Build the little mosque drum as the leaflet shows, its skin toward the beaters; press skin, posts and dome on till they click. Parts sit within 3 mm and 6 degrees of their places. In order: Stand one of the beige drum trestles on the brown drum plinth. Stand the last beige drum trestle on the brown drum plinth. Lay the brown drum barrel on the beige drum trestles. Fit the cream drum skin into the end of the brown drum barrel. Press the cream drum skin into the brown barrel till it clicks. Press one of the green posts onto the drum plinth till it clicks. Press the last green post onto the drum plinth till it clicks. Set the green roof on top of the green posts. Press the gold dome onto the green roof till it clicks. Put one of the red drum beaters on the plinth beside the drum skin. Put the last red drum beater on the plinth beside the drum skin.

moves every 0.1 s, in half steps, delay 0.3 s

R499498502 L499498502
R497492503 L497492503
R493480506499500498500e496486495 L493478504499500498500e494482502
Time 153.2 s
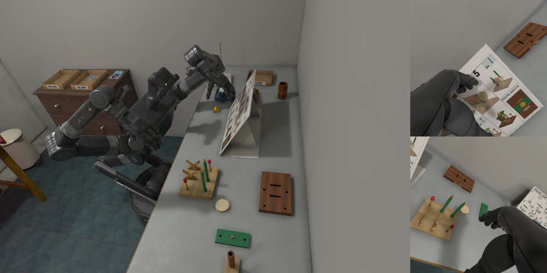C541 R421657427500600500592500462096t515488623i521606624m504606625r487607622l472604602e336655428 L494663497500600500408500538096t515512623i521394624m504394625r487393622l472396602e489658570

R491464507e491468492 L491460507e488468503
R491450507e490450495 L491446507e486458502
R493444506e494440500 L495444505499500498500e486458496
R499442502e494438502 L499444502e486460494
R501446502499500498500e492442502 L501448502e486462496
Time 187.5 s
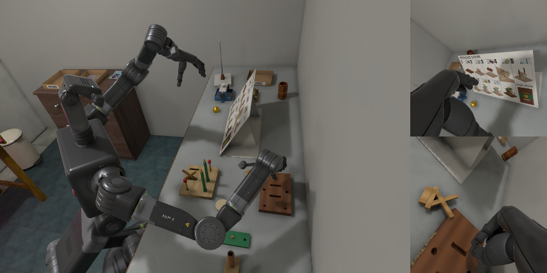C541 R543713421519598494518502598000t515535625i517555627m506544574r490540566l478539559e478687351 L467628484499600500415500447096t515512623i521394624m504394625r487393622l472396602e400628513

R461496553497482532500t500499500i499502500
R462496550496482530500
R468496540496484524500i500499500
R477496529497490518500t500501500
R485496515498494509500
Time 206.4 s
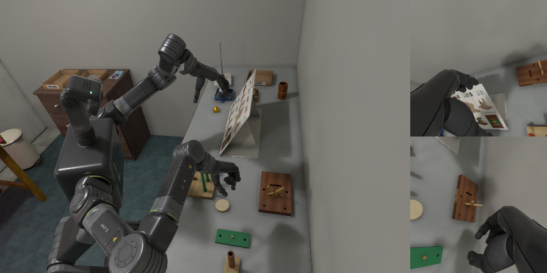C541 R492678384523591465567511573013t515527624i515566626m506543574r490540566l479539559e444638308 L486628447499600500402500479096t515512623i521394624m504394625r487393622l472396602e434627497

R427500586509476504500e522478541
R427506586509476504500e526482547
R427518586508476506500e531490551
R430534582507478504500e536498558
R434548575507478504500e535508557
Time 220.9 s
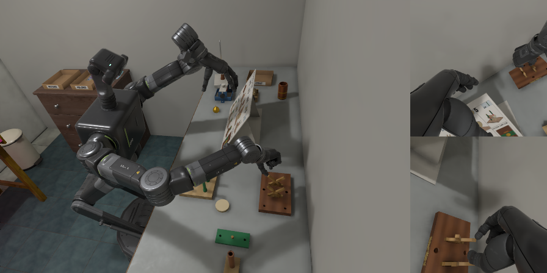C541 R535697414522597486563497577011t515528625i515565625m507543574r490541566l478539559e437656377 L496628461500600500402500519096t515512623i521394624m504394625r487393622l472396602e469627529

B507547458
B506540464
B504532472
B503523480
B501513488
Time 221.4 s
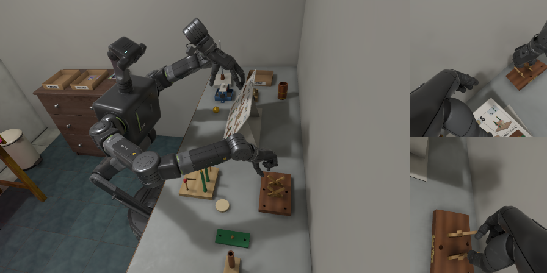C541 R532697412519597482576497565011t515528625i515565625m507543574r490541566l478539559e429656393 L502628466500600500407499537096t515512623i521394624m504394625r487393622l472396602e487627537

hold
hold
hold
hold
hold
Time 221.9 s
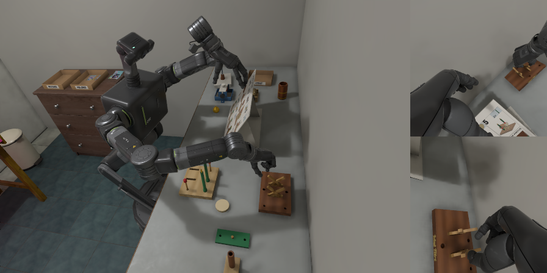C541 R531697412518597481580497560011t515528625i515565625m507543574r490541566l478539559e427656397 L504628467500600500409500542096t515512623i521394624m504394625r487393622l472396602e491627538

hold
hold
hold
hold
hold
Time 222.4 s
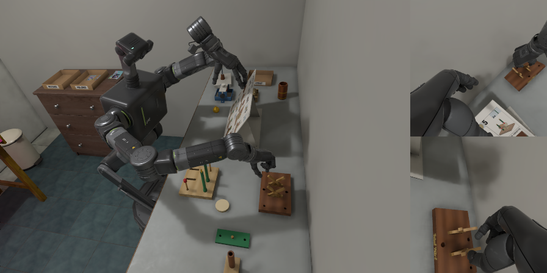C541 R530697412518597482580497560011t515528625i515565625m507543574r490541566l478539559e427656397 L503628467500600500409500542096t515512623i521394624m504394625r487393622l472396602e491627539

Li501500500r500513502l500503502
Li502500500m501500500r501546492l502524507
Li502500500m502500500r502561468l506556494
Lr502548450l507560465
Lr502520459l504536454
Ll501508468
Ll500499486
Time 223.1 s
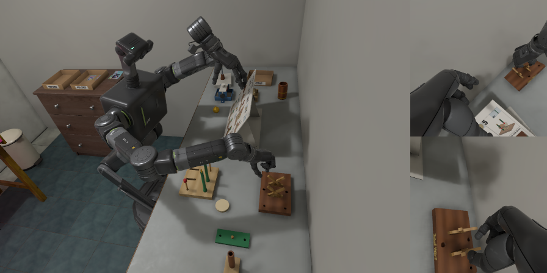C541 R530697412518597482580497560011t515528625i515565625m507543574r490541566l478539559e427656397 L503628467500600500409500542096t515512623i523395624m505394625r488451601l476441604e491627539

Lt500499500i500503501m500501500r500499494
R485486498501498502500 L507502517498496499500t500494501i500510501m500507500e506502521
R469472492503498503500 L517506539493490498500t500489501i500513501m500512500e512500551
R448452484505496505500 L531510566489484497500t500492501i501505500m500512500e517500587
R429440479506494507500 L543514585484480496500t500494500i501503500m500505500e513498611
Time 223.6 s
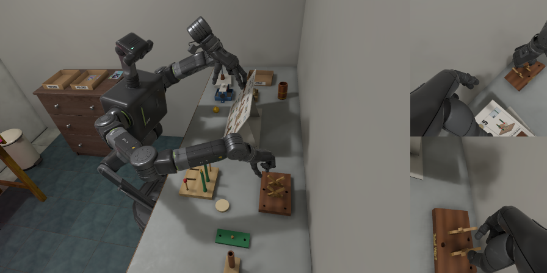C541 R530697412518597482579497561011t515528625i515565625m507543574r490541566l478539559e427656396 L504628467500600500409500542096t515511623i523396625m506395625r490460568l478461560e492627540

R419430473507494509500 L550516596482476497500t500497500l500500499e505498626
R417430472509494510500 L551518600480474495500t500486501i499508500m500505500r500500498l500499498e493498629
R417428472509492510500 L551518600480474495500t500498500i500499500m500501500r500501500l501500500e489510622
R415430470510492512500 L552522602482474497500i500499500r500500501e491530607
R415426472510494512500 L551520600482474497500e493544591
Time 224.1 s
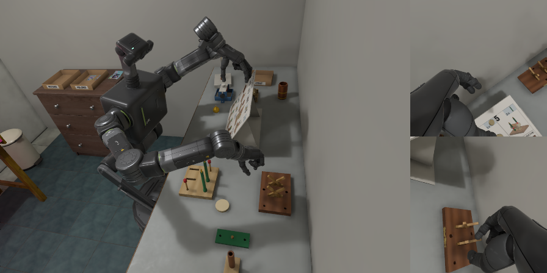C541 R514683406513598487577498564011t515528625i515565625m507543574r490541566l478539559e414650388 L514632485504599488403507525078t515500624i524408626m506406625r490459566l478461560e494627568

R417428472508494512500 L551520598482474495500e488548589
R417428472507492510500 L551520598482474495500e482544582
R419432473509492510500 L551520598482474495500t500501500e475542580
R431444476509494508500 L551520600482474495500
R449456481506496507500 L551520600482474495500
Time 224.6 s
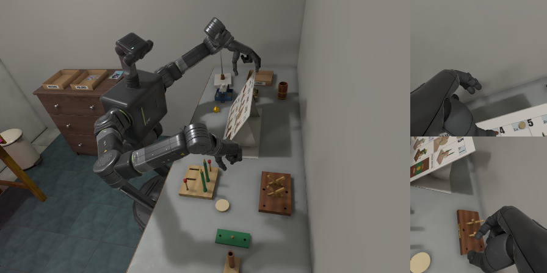C541 R492665399505600495573500568011t515528625i515565625m507543574r490541566l478539559e401644383 L528637510513595473401513500075t515498624i524408626m506407625r490460566l479461560e490636594

R470474490 L550520596482474495500
L551520598480474495500
R496496501 L551520598482474495500
L551520600482474495500
L548524594482474495500
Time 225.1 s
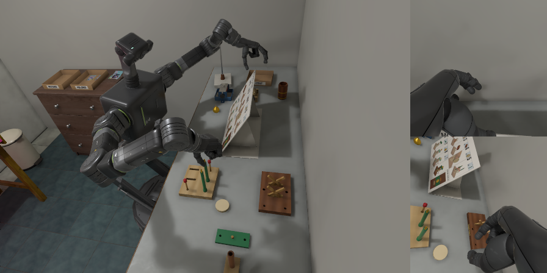C541 R479655394500600500571500571011t515528625i515565625m507543574r490541566l478539559e397642382 L543643535524589462405515475076t515499624i524408626m506407625r490460566l479461560e482648612

L548530596482474495500
L546542589482474495500
L543554583484476494500
L537568572486480496500
L534578567486482496500
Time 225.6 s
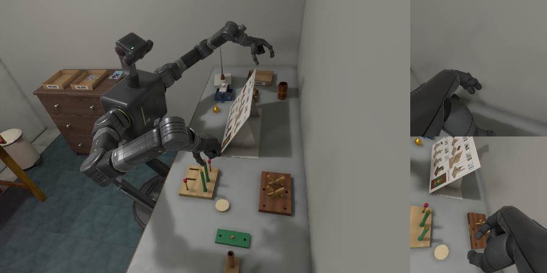C541 R479655394500600500571500571011t515528625i515565625m507543574r490541566l478539559e397642382 L557650560538581455414513451076t515499624i524408626m506407625r490460566l479461560e472656623

L530584560489484497500
R498498499 L529590556489484497500
L527590551489484497500
L525592551491484496500
L526592553491486496500
